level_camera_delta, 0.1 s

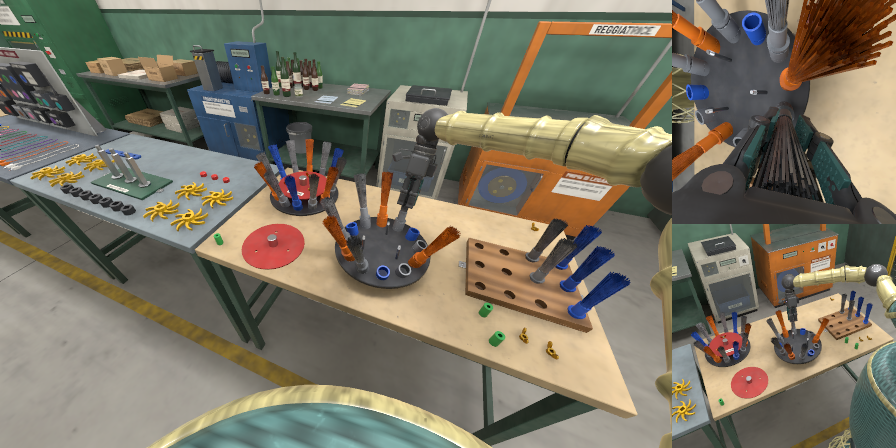R 233 474 651, -18 95 -24, 48 30 83, 26. Base. Camera 628, 0 67 75, 100 0 0

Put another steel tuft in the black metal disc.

R499500500499500500531 B500500500
